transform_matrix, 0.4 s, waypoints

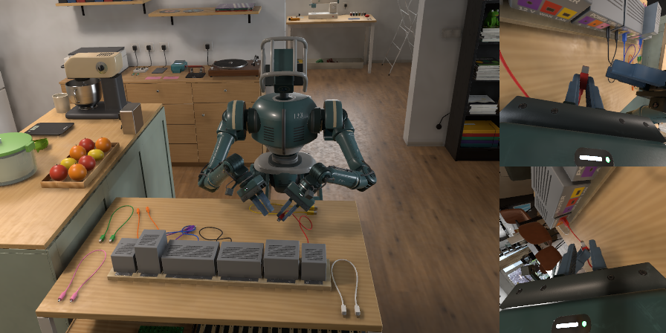R 569 -49 148, 36 60 -72, -37 -61 -70, 25. L 555 3 116, 27 -65 -71, -31 -75 58, 13. Base. Camera 1988 46 1020, -89 -10 -44, -9 100 -4
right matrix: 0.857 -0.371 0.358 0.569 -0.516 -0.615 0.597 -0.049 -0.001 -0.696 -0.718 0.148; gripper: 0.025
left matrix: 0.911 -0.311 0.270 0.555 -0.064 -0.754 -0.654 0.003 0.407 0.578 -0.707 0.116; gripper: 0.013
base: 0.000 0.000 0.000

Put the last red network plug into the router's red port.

right matrix: 0.830 -0.279 0.483 0.630 -0.457 -0.836 0.303 -0.106 0.319 -0.472 -0.822 0.146
left matrix: 0.859 -0.129 0.495 0.600 -0.022 -0.976 -0.218 0.007 0.511 0.176 -0.841 0.091; gripper: 0.000
